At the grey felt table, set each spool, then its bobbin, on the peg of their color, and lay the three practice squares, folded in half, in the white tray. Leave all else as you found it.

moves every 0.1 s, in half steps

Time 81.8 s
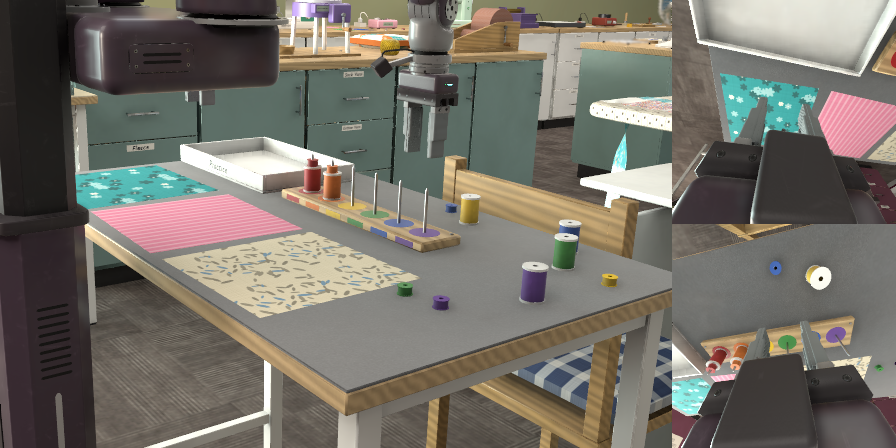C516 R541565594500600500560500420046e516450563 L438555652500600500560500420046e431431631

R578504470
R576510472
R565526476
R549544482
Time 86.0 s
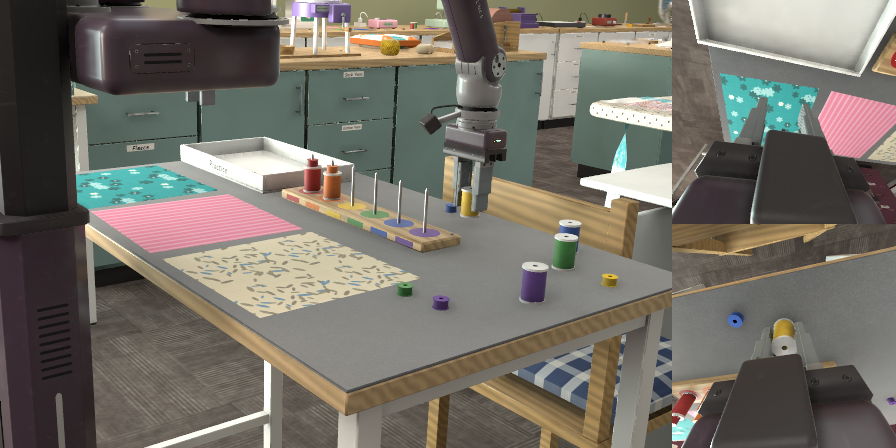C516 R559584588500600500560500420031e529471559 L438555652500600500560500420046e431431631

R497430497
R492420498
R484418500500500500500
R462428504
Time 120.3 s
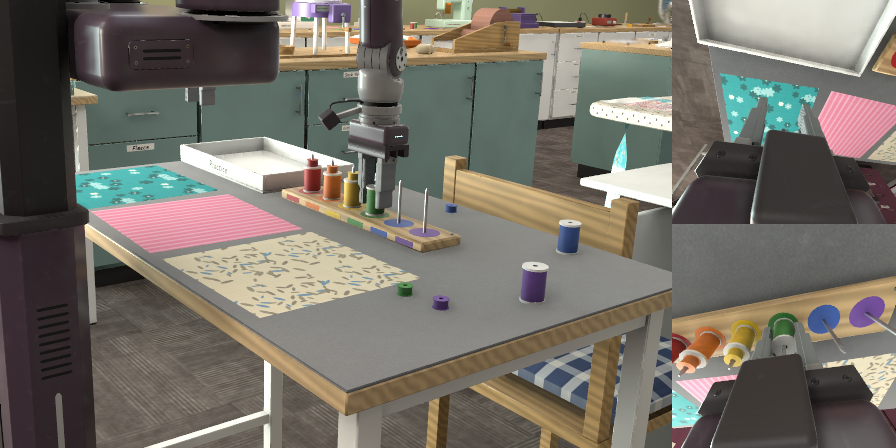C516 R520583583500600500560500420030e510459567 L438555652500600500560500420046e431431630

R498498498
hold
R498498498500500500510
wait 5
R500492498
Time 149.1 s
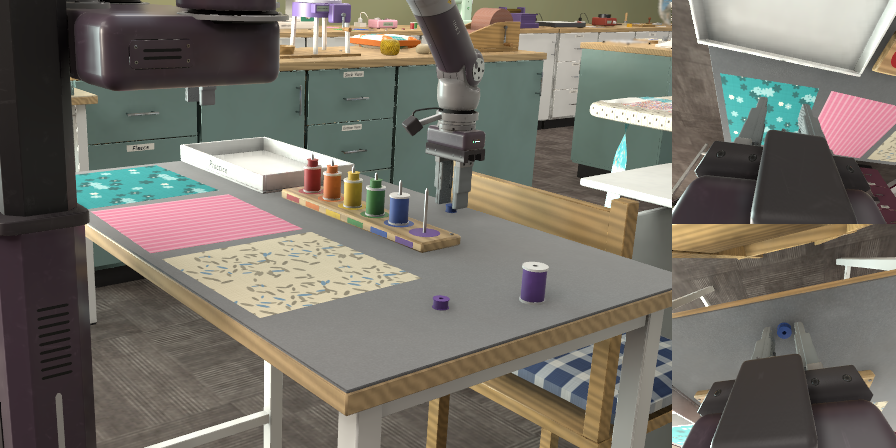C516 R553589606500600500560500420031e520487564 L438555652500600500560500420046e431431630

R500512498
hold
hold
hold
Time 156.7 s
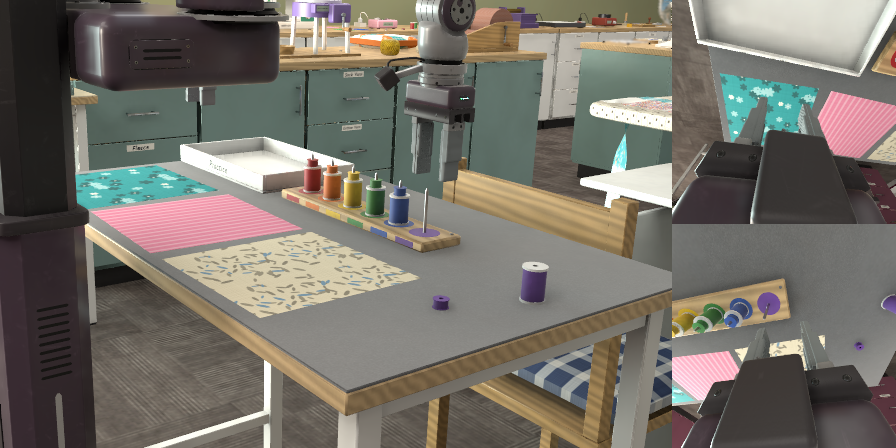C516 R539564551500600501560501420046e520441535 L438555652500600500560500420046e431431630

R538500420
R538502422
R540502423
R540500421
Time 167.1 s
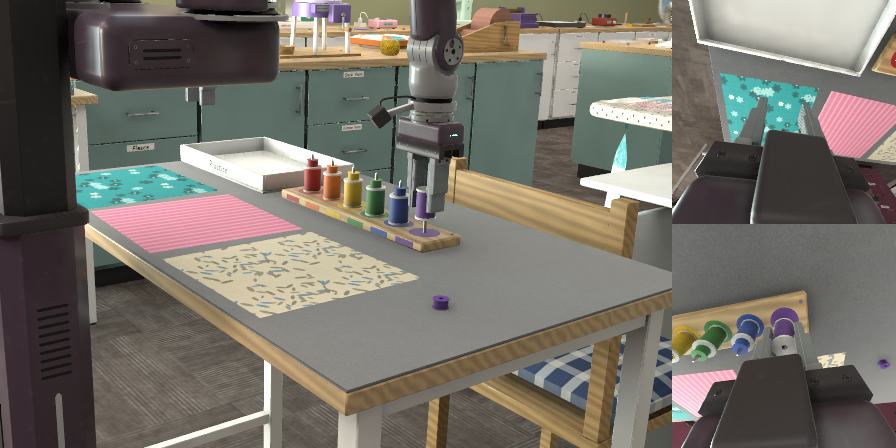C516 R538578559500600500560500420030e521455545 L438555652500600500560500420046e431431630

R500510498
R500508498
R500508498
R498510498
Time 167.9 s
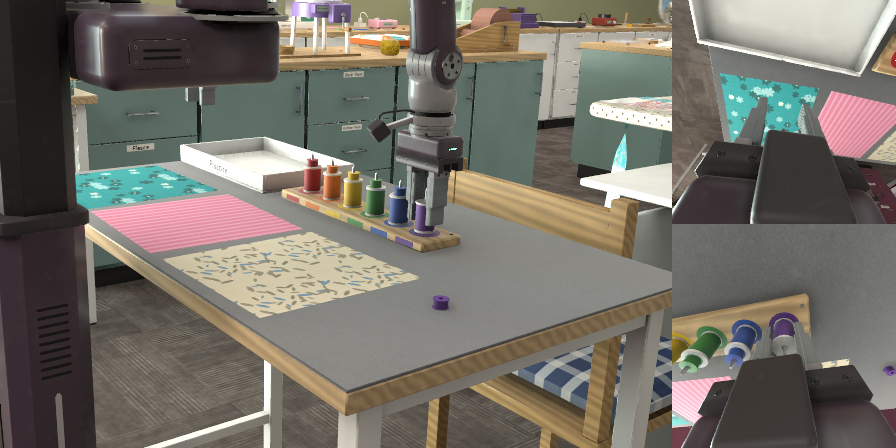C516 R538583559500600500560500420030e523459546 L438555652500600500560500420046e431431630

hold
R498498500
hold
R498500498500500500510
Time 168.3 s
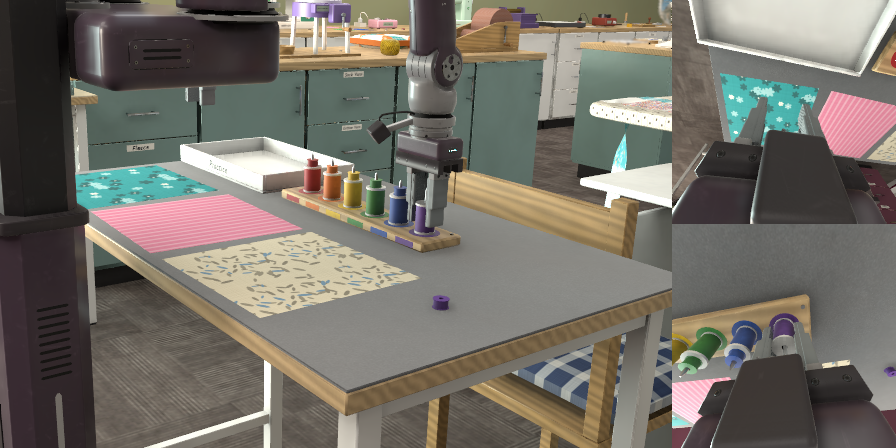C516 R538584559500600500560500420030e522459546 L438555652500600500560500420046e431431630

hold
hold
hold
R500496498
R500486498
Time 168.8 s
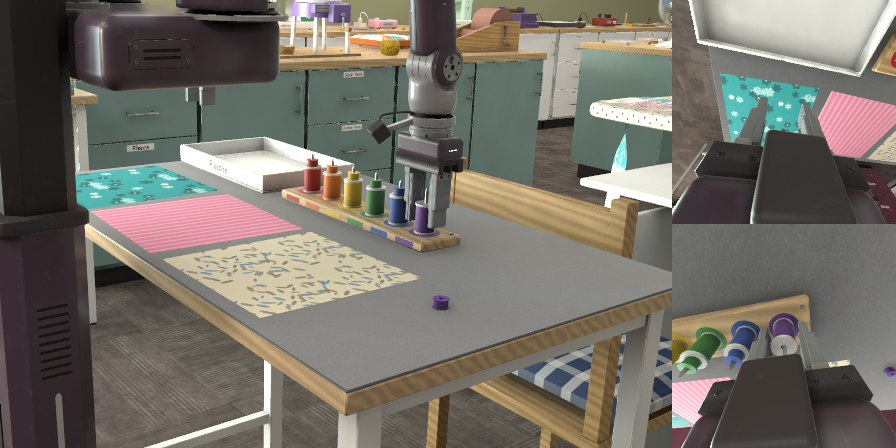C516 R538583559500600500560500420040e523459546 L438555652500600500560500420046e431431630

R498474500
R498454500
R498434498
R499426487
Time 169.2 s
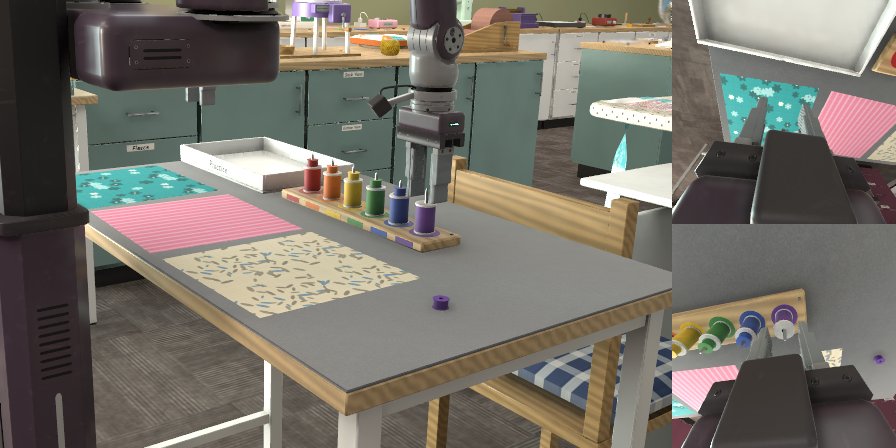C516 R538572559501600500560500420040e520451544 L438555652500600500560500420046e431431630

R498428473
R497450448
R496478425
R497496413
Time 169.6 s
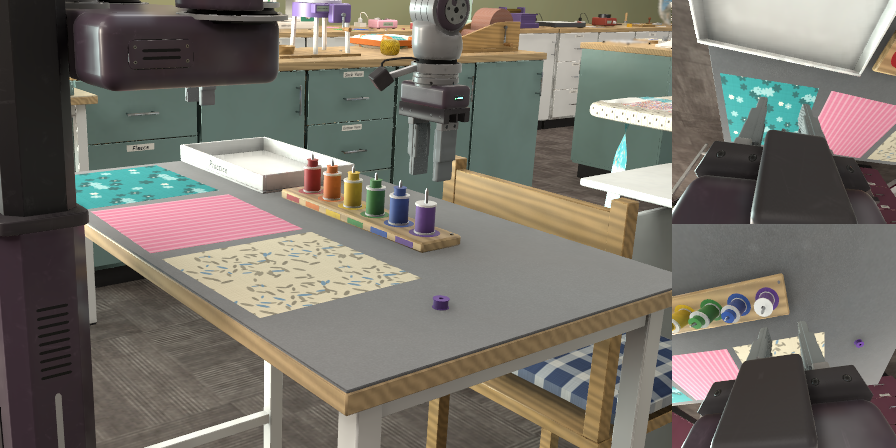C516 R537564547500600501560500420040e518441536 L438555652500600500560500420046e431431630

R498502409
R496502409
R495500411
R493502410
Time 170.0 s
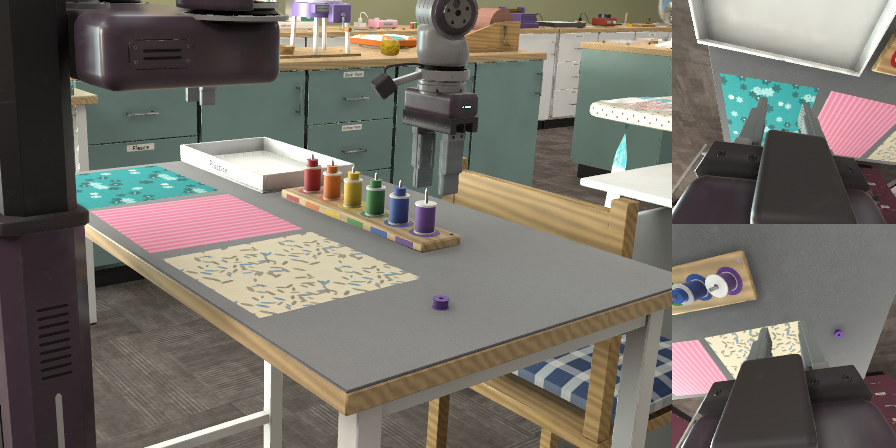C516 R537564528500600501560500420040e522439524 L438555652500600500560500420046e431431630

R495502411
R495502411
R496502409
R496502409
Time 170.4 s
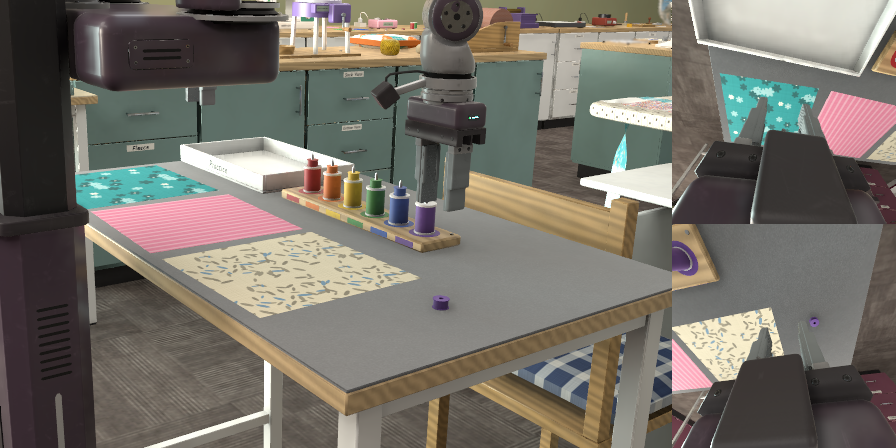C516 R537565509500600500560500420040e524439510 L438555652500600500560500420046e431431631

R495504411e495506431 Le500500502
R498520420e490522436 Le499500504
R499538430
R498556452
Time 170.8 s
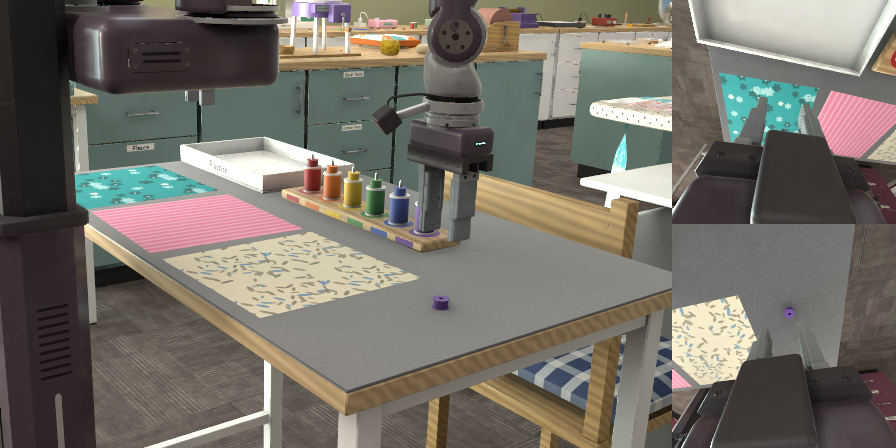C516 R537571494500600500560500420040e525443496 L438555652500600500560500420046e431431631

R499566475
R500558492
R498540498
R498522500
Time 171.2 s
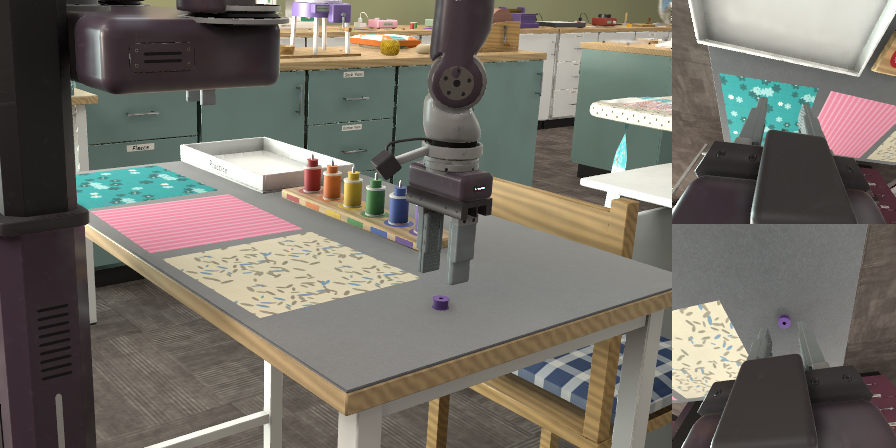C516 R537582492500600500560500420040e530455493 L438555652500600500560500420046e431431631

hold
hold
hold
R498504498500500500497
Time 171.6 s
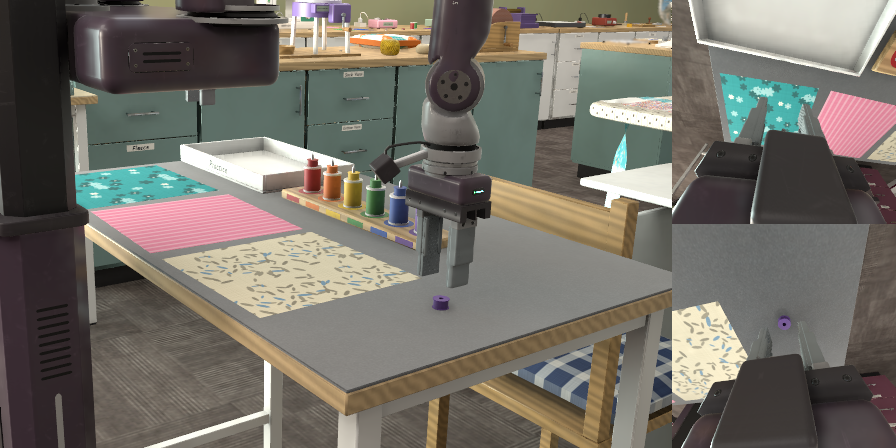C516 R537583492500600500560500420038e529456493 L438555652500600500560500420046e431431631

R498510498
R498516500500500500497e513516499
R500522500e517522498
R498526500500500500497e515526495
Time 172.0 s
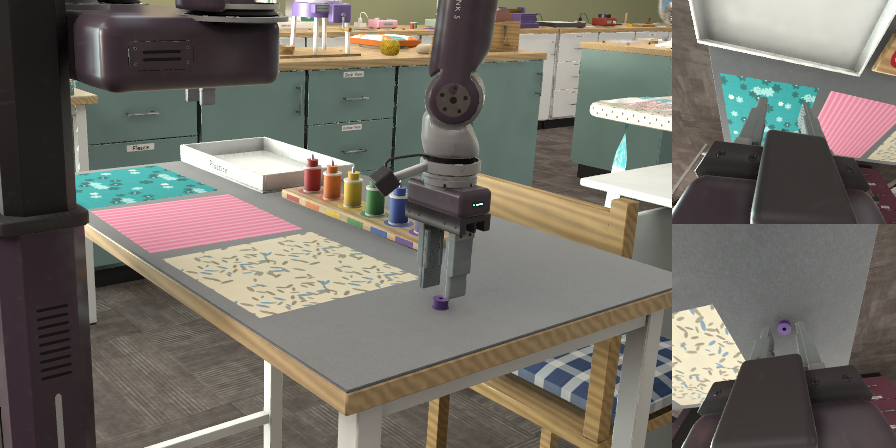C516 R537587492500600500560500420031e532459492 L438555652500600500560500420046e431431631

R498524498
R498518500
R498512500
hold
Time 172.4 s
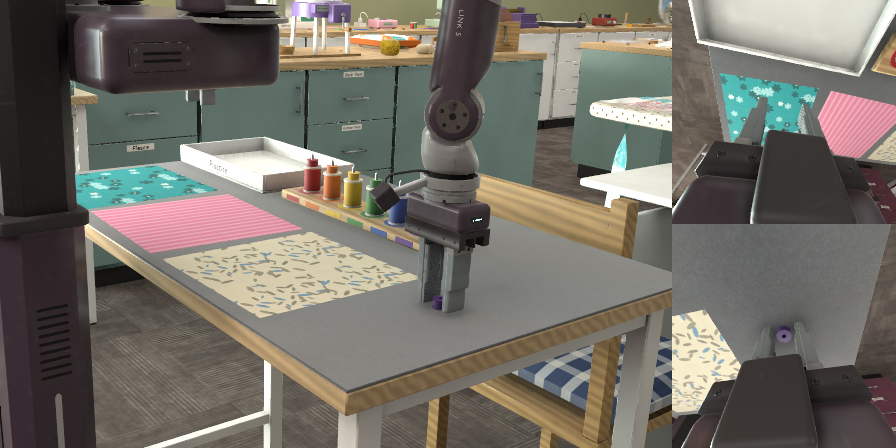C516 R537591492500600500560500420031e533464492 L438555652500600500560500420046e431431631

R498500500
R498500500
hold
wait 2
R498498500500500500497
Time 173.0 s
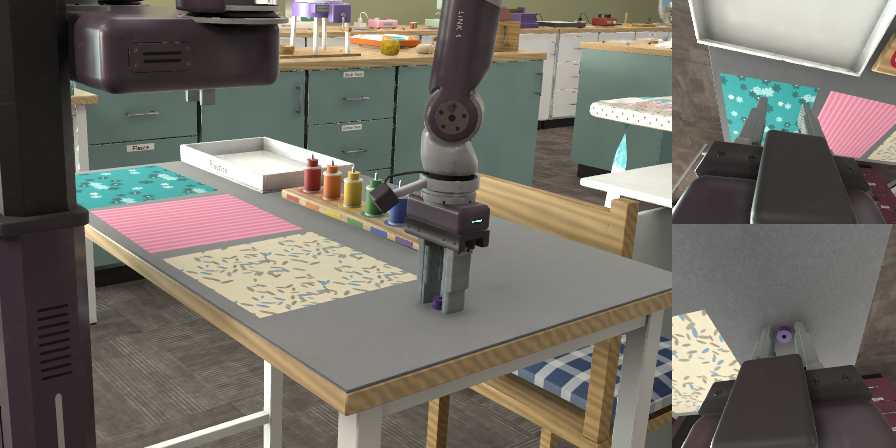C516 R537591492500600500560500420031e533464492 L438555652500600500560500420046e431431631

hold
R498498500500500498497
hold
R498498500500500500497
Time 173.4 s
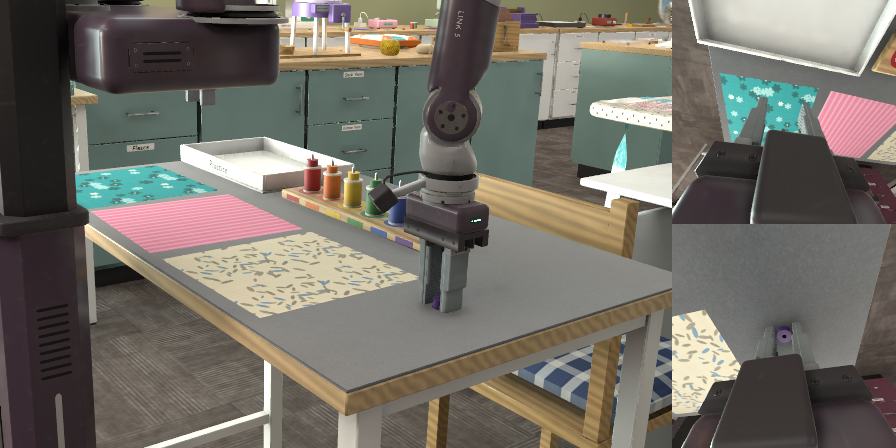C516 R537591492501600500560500420025e533464492 L438555652500600500560500420046e431431631

hold
R498498498500500500497
R498500498
R498500500500500500497
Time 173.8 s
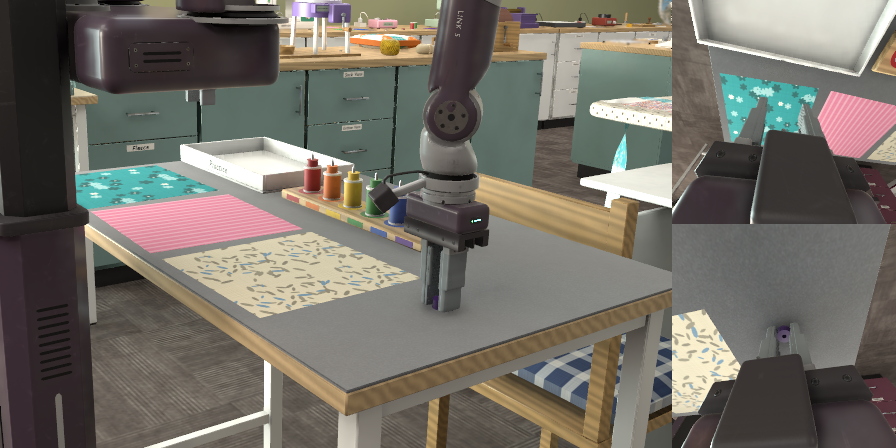C516 R537591491500600500560500420019e533464492 L438555652500600500560500420046e431431631

hold
R498498500500500500497
hold
hold
R500486500
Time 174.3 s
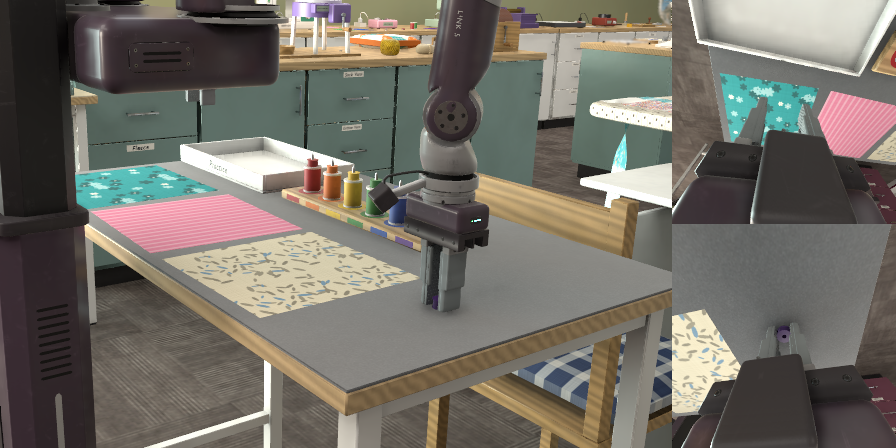C516 R537591492500600500560500420019e533464492 L438555652500600500560500420046e431431631

R500470500
R498448500
R498432500e491434502 Le500500498
R499422506
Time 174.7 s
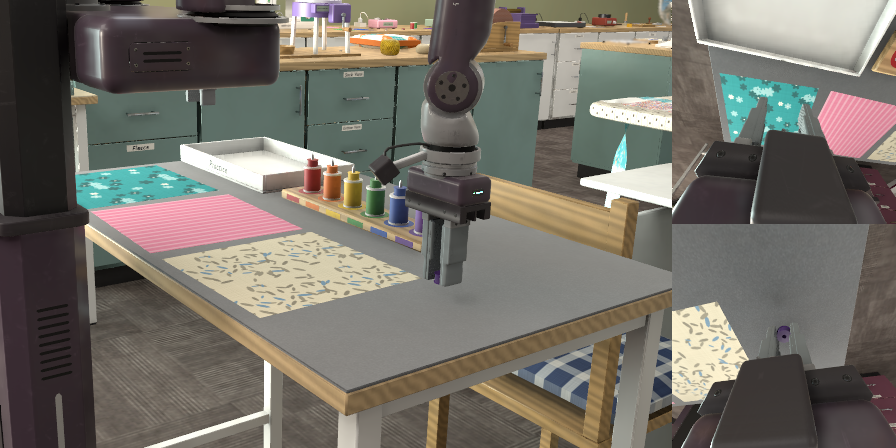C516 R537581492501600500560499420019e531454492 L438555652500600500560500420046e431431631

R498420516
R499432539
R499448559
R502470574
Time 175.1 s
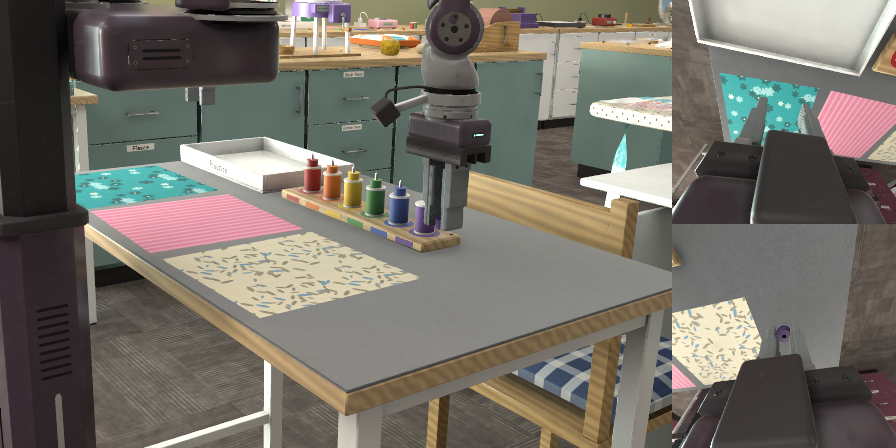C516 R537567498501600500560499420019e527440500 L438555652500600500560500420046e431431631

R504486581
R504494583e488500571
R505496585e480502569
R505496587e478504569
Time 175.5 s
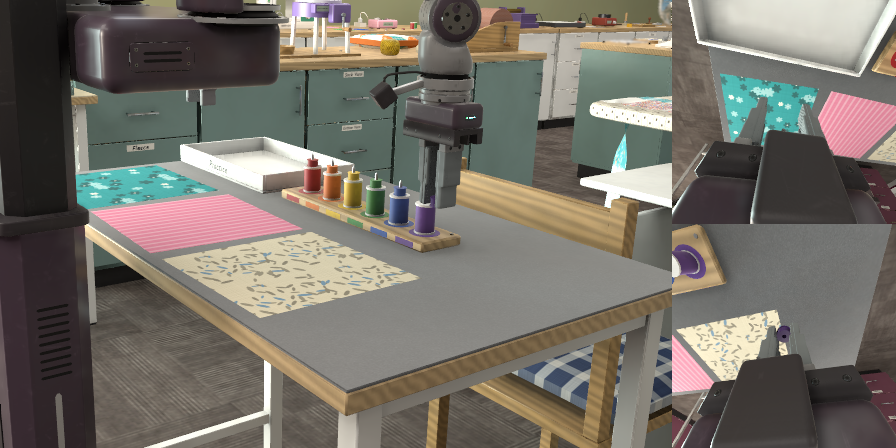C516 R537565517500600500560500420019e526439515 L438555652500600500560500420046e431431630

R503496587e479502565
R503498587e478506561 Le500502502
R503500587
R503500587
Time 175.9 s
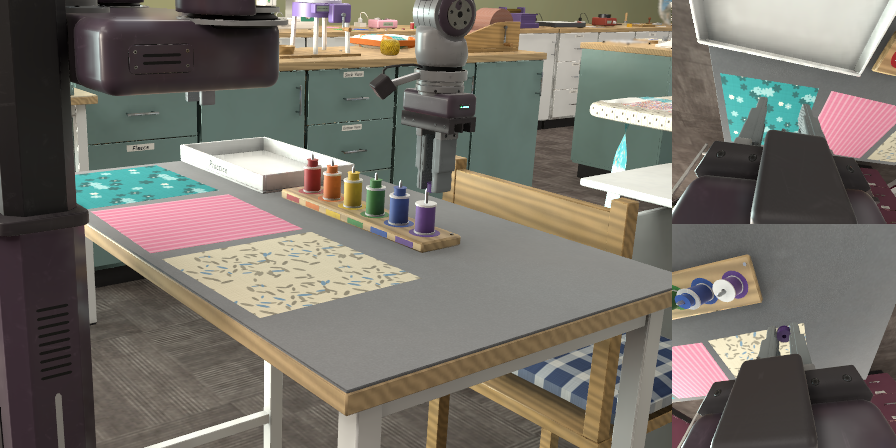C516 R537565534500600499560499420019e521440529 L438555652500600500560500420046e431431630

R501500586
R502502582
R500506574
R502510556
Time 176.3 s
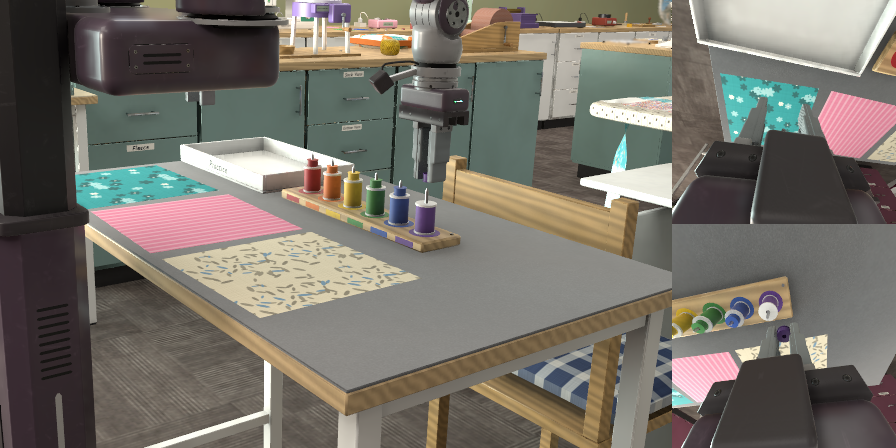C516 R537566554500600499560499420019e519443540 L438555652500600500560500420046e431431630

R500510537
R500506518
hold
hold
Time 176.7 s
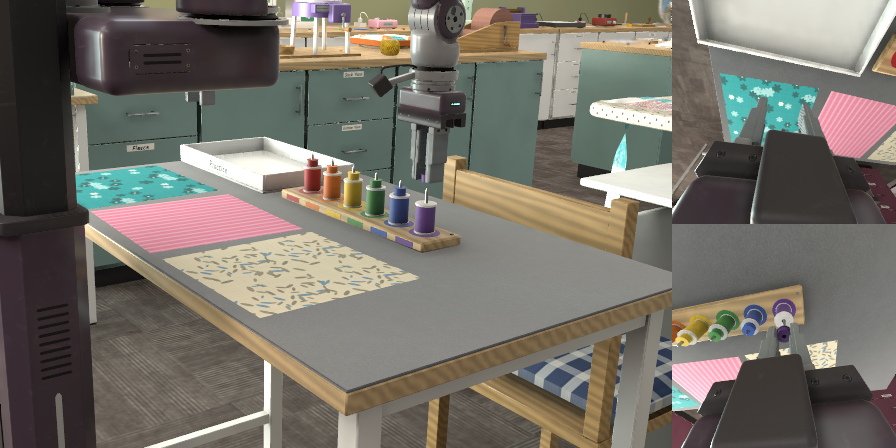C516 R537567559500600500560500420019e518445543 L438555652500600500560500420046e431431630

hold
hold
hold
R500502498
R498508498
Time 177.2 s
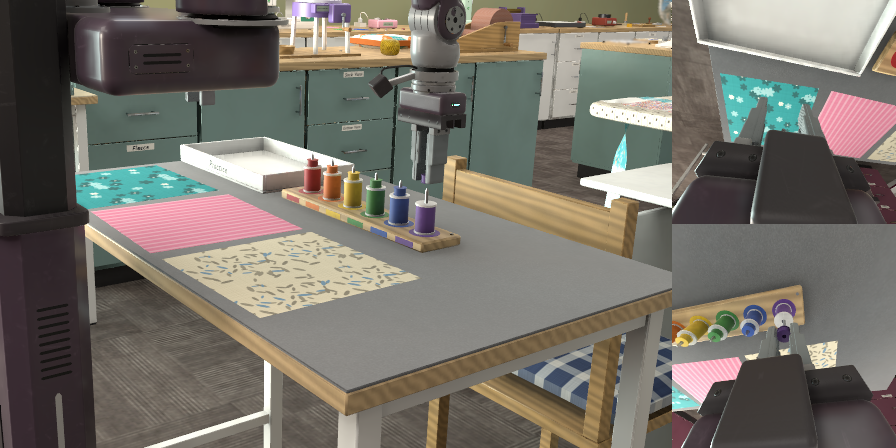C516 R538568559500600500560500420019e518445543 L438555652500600500560500420046e431431630

R498510498
R500510498
R500510498
R498510498
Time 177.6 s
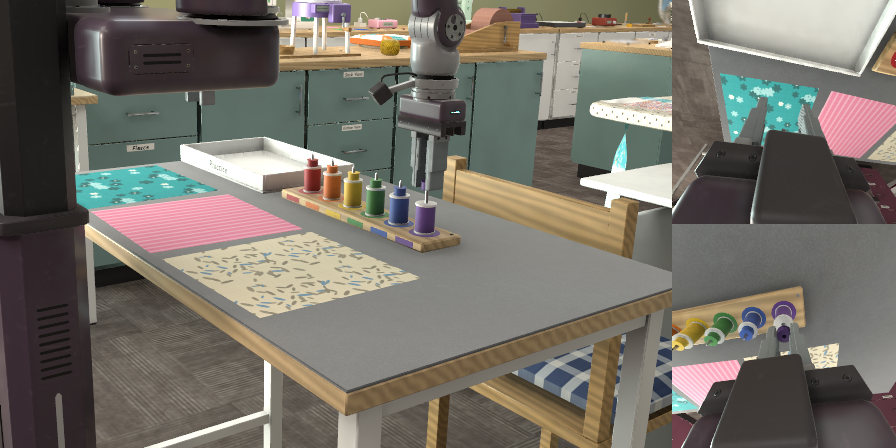C516 R538570559500600500560500420019e519447543 L438555652500600500560500420046e431431630

R498510498
R498510498
R498510498
R498510498
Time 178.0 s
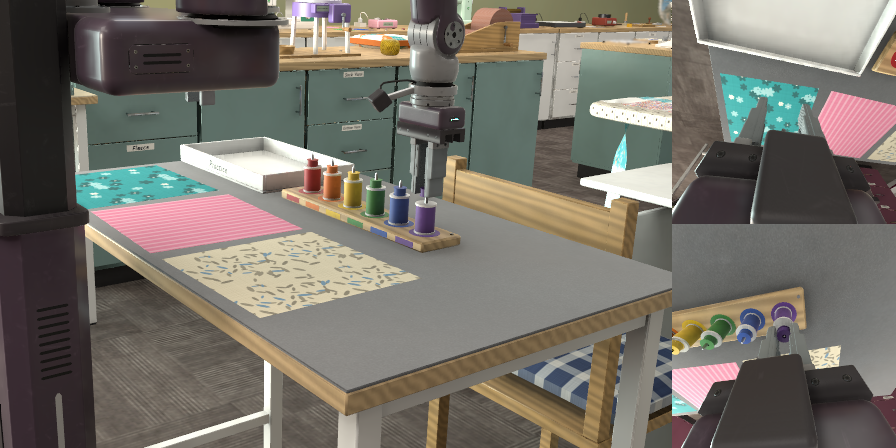C516 R537572559500600500560500420019e520449544 L438555652500600500560500420046e431431630

R500510498
R500510498
R498508498
R498506498
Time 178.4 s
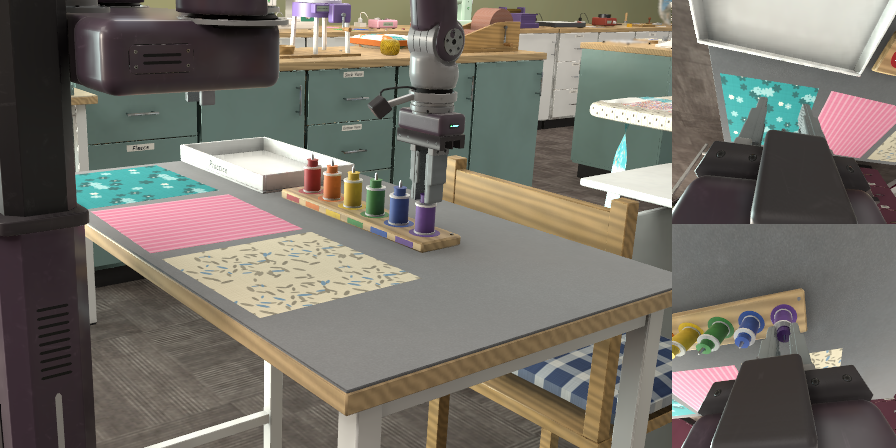C516 R538575559500600500560500420019e521451545 L438555652500600500560500420046e431431630

hold
hold
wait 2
R498498500500500500527
hold
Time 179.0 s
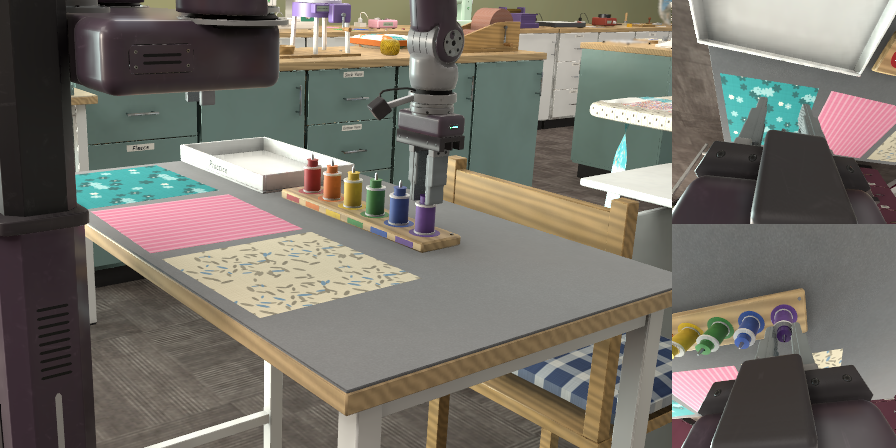C516 R537575559500600500560500420039e521452545 L438555652500600500560500420046e431431630

hold
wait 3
R500496498
R500486498
R499470496 L501498496
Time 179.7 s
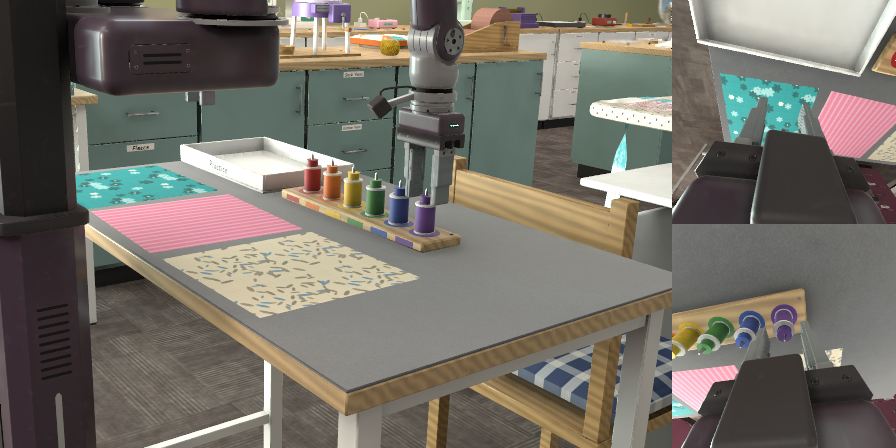C516 R538574559500600500560500420046e521450545 L438555652500600500560500420046e431431630

R497450493 L505498485500506500500
R496438489500498500500 L514500472500512500500
R493452478500486500500 L527502455500520500500
R491474469500474500500 L537502437500526500500
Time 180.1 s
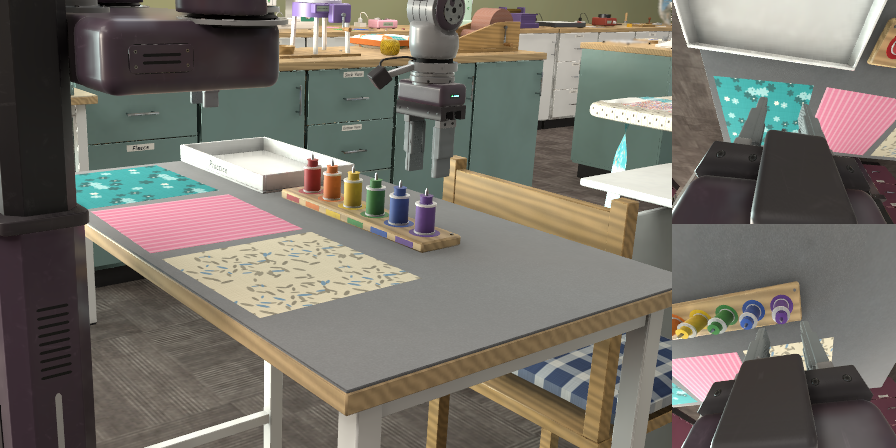C516 R537563556501600500563500422046e517441540 L441556647500600500553500415046e434431628

R492490463500468500500 L543502426500532498500
R490498461500466502500 L546504422500534498500
R488500460498464502500 L547504420500536500500
R488498462498464500500 L547502420500534500500
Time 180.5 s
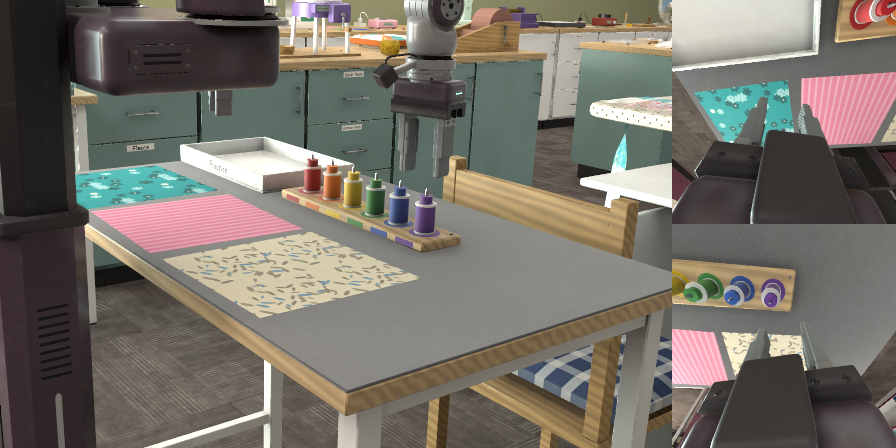C516 R535562549500600500581500441046e517439536 L451557631500600500530500405046e444430620

R488498462500466500500 L547502420500534500500
R488500462500466500500 L547504420500536500500
R488500462500466500500 L547504420500536500500
R488498462500466500500 L547504420500534500500
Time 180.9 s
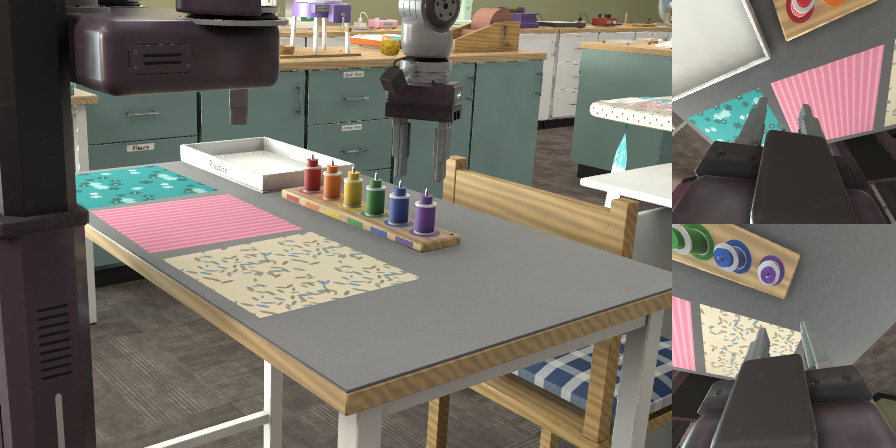C516 R533562541500600500593500464046e518438532 L462558614500600500505500400046e454431609

R488498462500466500500 L547504420500534500500
R488498462500466500500 L546504422500536500500
R488498462500466500500 L546502422500536500500
R488498462500466500500 L548502423500534498500
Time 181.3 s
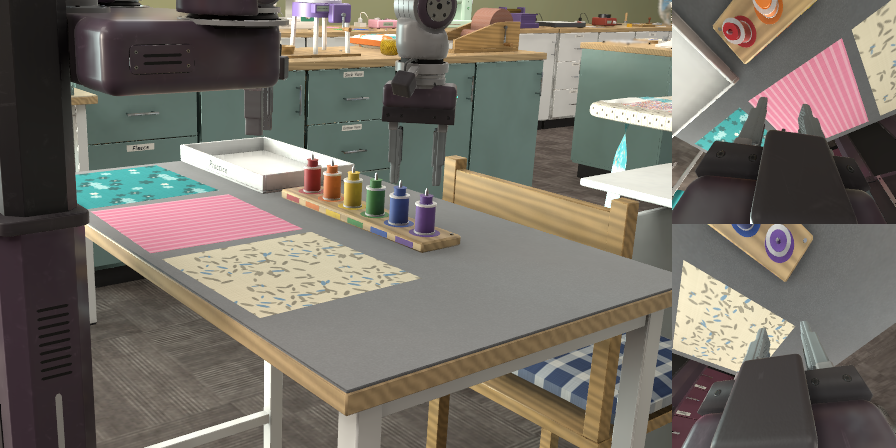C516 R530562533500600500599500489046e519436527 L472559597499600500479500402046e464432595

R487500464500466500500 L548502423500534498500
R487500464500466500500 L548502423500536500500
R487502464500466500500 L549502421500536500500
R489506465500466500500 L547502420498534498500
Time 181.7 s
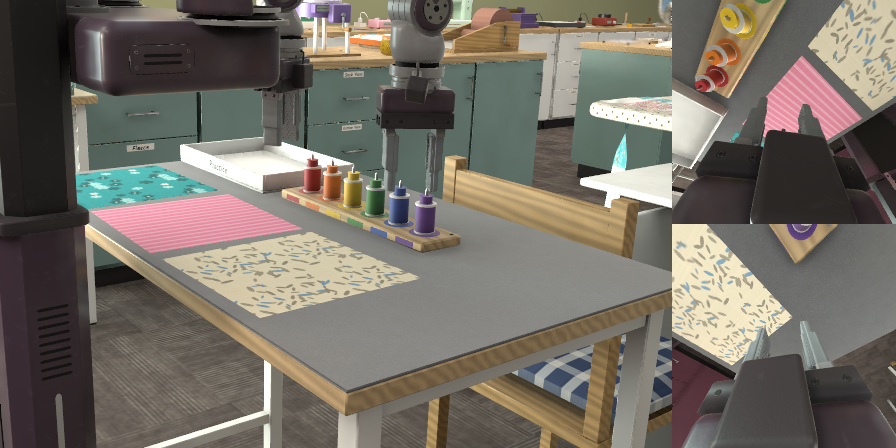C516 R528563526500600501599500511046e520436521 L481560583499600500457500410046e468434581

R489516467498466500500 L545510420498534498500
R490528471498466500500 L544520424498534500500
R492540480500466500500 L537540437498532500500
R496548489500466500500 L530558449498530500500
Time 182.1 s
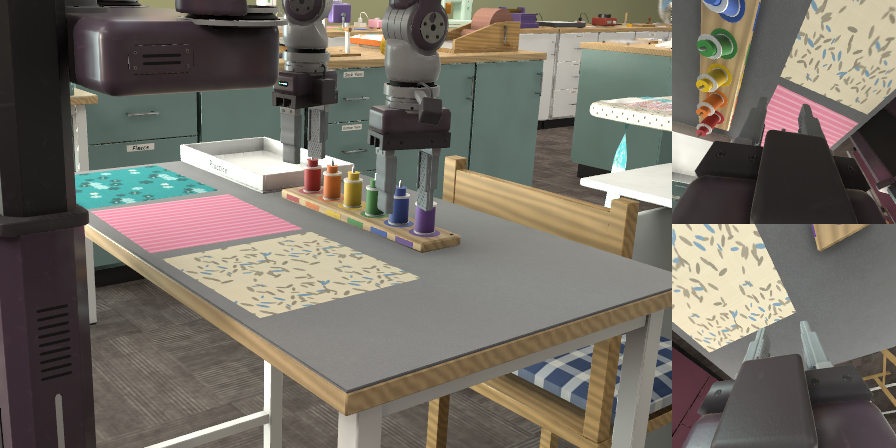C516 R526570518500600501592500540046e519443516 L491565566499600501434500425046e473440569

R498550498498468500500 L519570469498526500500
R498546502498472498500 L507572485498522498500
R496534501500478498500 L501558496498516498500
R496522501500484498500 L498540500498512498500
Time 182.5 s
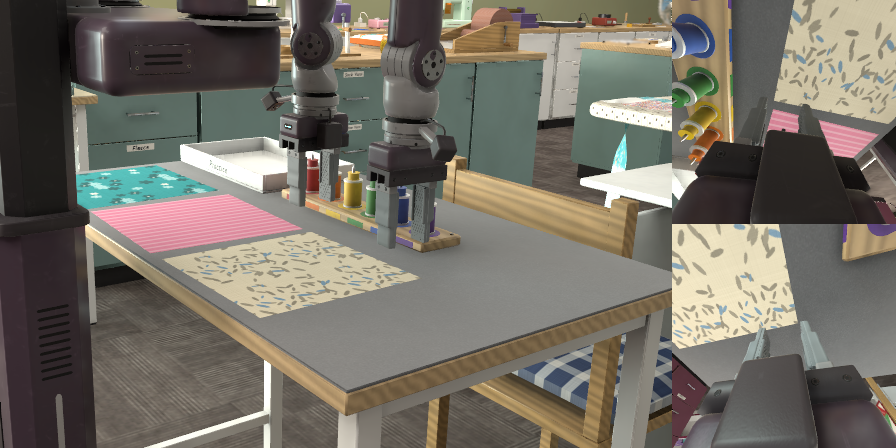C516 R526580518500600500581500558046e517453516 L494580561499600500423500437046e480454565

R498510500 L498520502
R498502500500498500500
hold
hold
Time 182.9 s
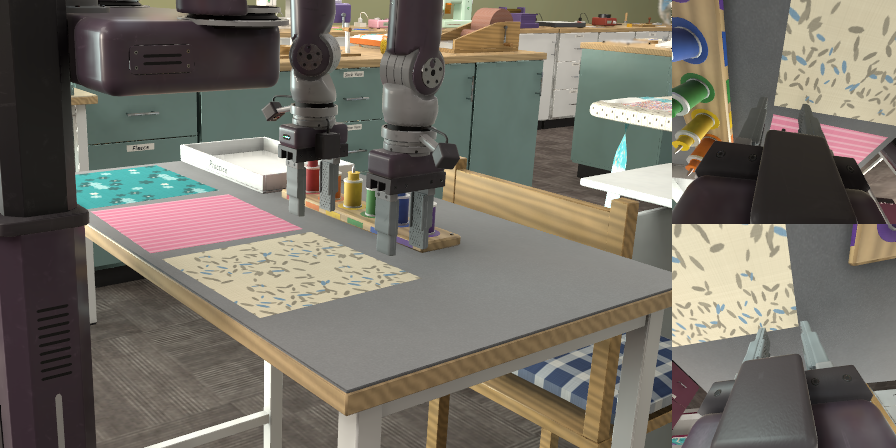C516 R526582518500600500579500561046e517455515 L494582561500600500421500439046e481456565

hold
hold
hold
L498500502
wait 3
B496500500
B484500500
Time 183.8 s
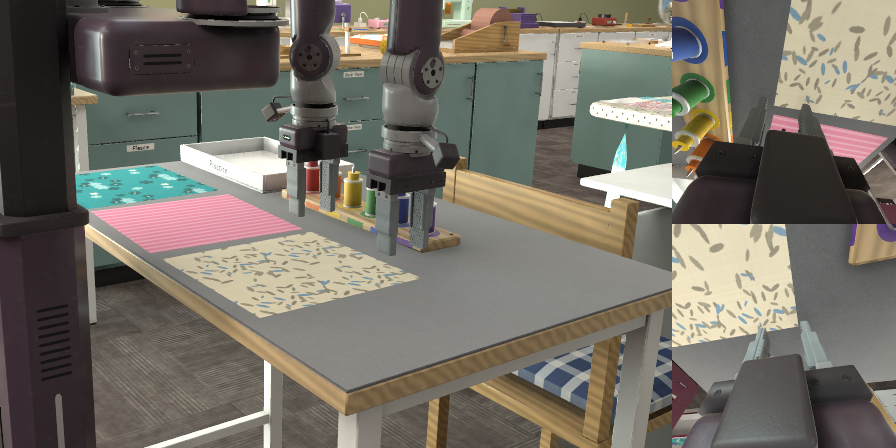C516 R526582518500600500579500561046e517455515 L494583562500600500421500439046e480456565

B468500500
B456500500
L489494495 B450500500
B452500500
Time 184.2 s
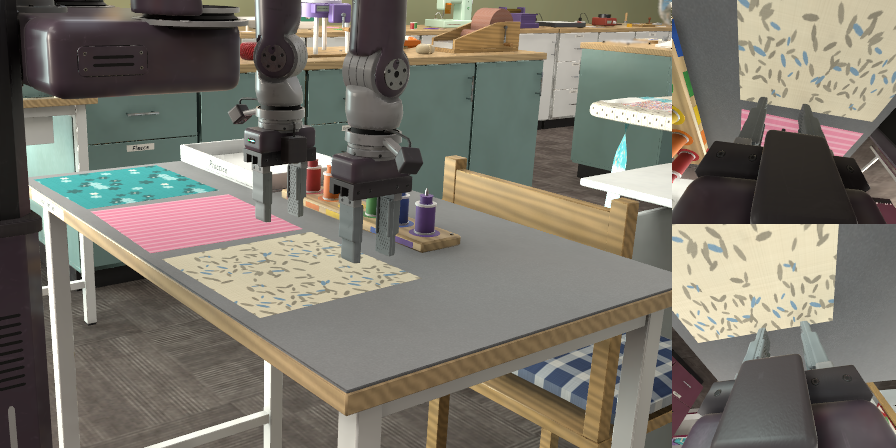C516 R515581509500600500579500561046e503455504 L482582553500600500421500439046e467456554

B462500500
B478500500
hold
hold
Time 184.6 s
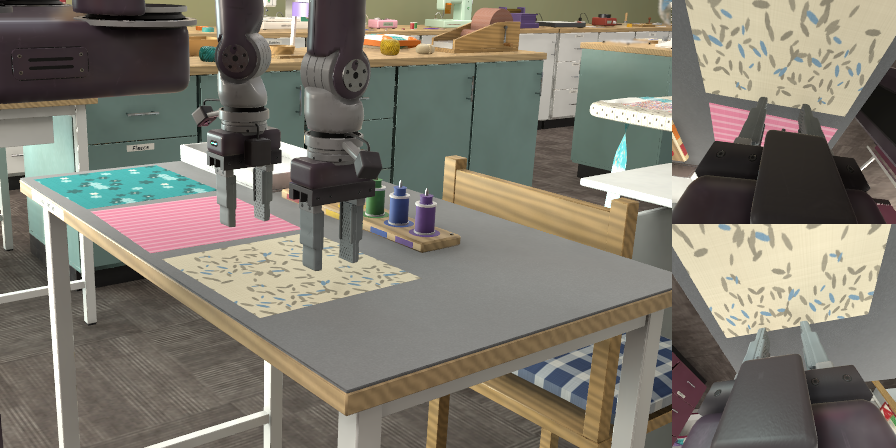C516 R503581500501600500579499561046e495455498 L470582544501600500421501439046e458456548

hold
hold
hold
hold
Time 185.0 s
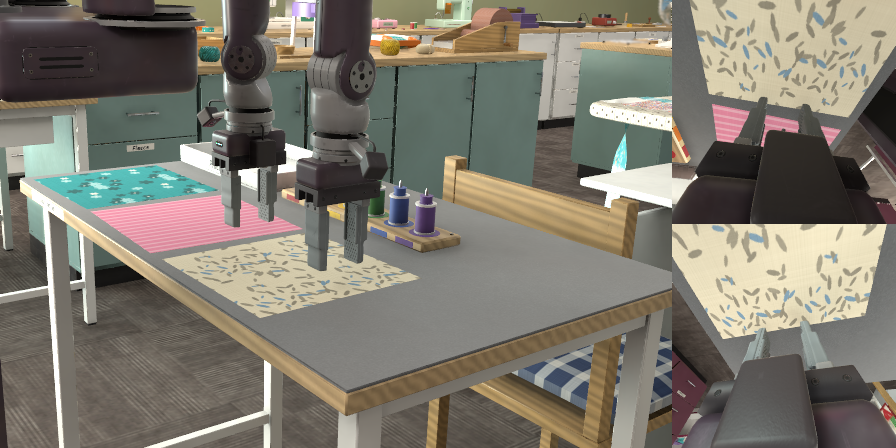C516 R504581501500600500579500561046e495455498 L472582545500600500421500439046e458456548

hold
hold
hold
hold
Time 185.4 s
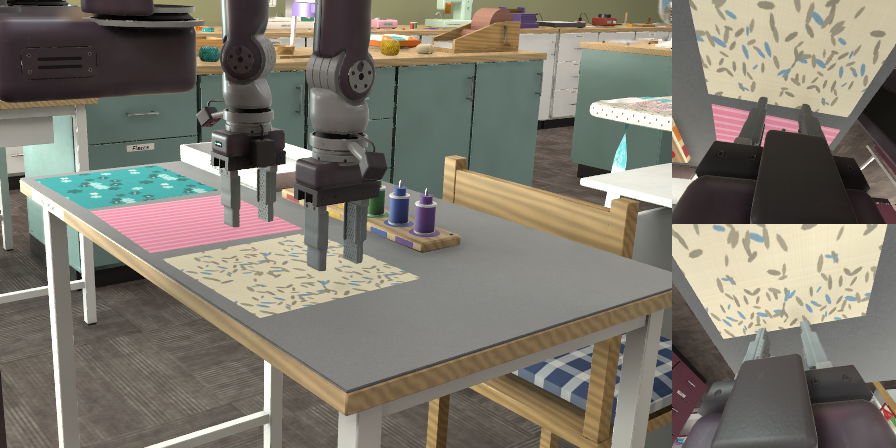C516 R504582501500600500579500561046e495455498 L472582545500600500421500439046e458456548

R498504502 L496504499
R499510504 L496510499
R503518507 L498520500
R505524507 L498526500
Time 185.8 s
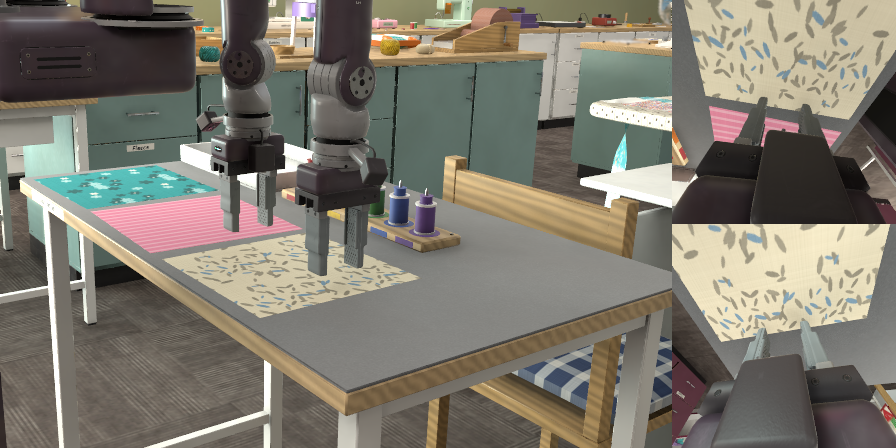C516 R505584501500600500579500561046e496458499 L471585545500600500421500439046e459459548

R503528507 L498528500
R501528504 L498528500
R499522504 L498522500
R498514502 L498514502
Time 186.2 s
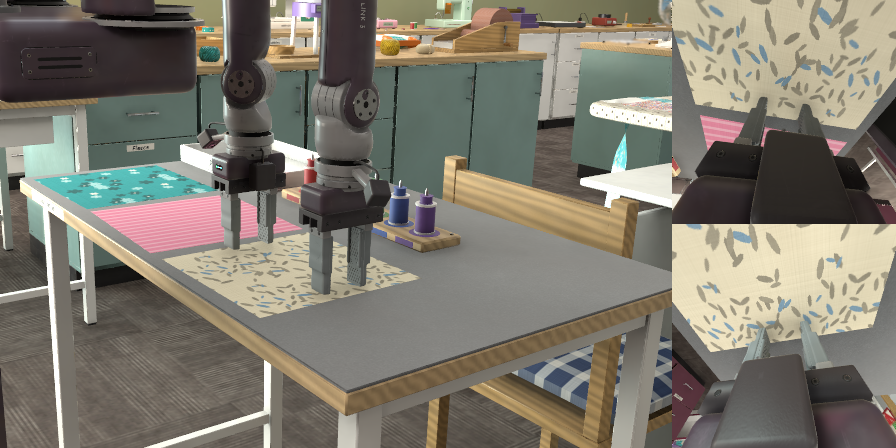C516 R506590502500600500579500561046e497464500 L472590544500600500421500439046e461464547

hold
R498500500
hold
L498498500500502500500
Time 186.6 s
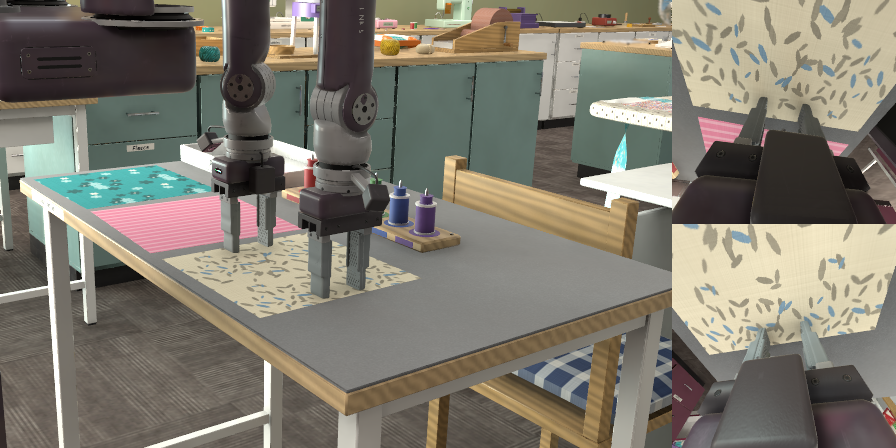C516 R506591503500600500579500561046e497465500 L472592545500600500421500439046e461465547

hold
L498500500
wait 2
L498502502
R498502502
